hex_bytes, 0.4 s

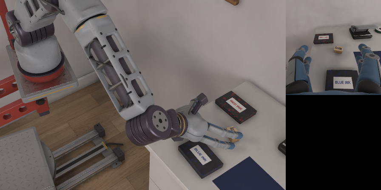R 195 669 553, 73 50 47, 54 0 -84, 126, tips 18 -74 146, 18 74 146, -18 74 147, -18 -73 147. Base. Camera 762, 0 71 70, 100 0 0

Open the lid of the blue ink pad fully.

5BB9305A67CB80381E000800800800800800800800800800800800800800800800
